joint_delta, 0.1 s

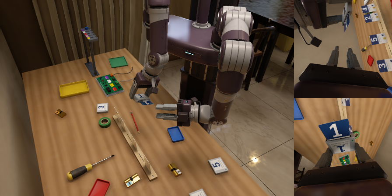R joints -41 39 28 101 134 -30 19, 356 -39 221, 12 -37 -92, 89 -37 26, 69. L joints 26 76 12 109 -86 -85 56, 408 115 247, 48 -87 -11, 20 23 -95, 28. Torso joints 905. Base. Camera 948 527 868, -58 -51 -63, -66 76 -1

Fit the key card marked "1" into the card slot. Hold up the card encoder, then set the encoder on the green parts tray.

R560474548520426504535490 L507446532586633509443500 B500500500
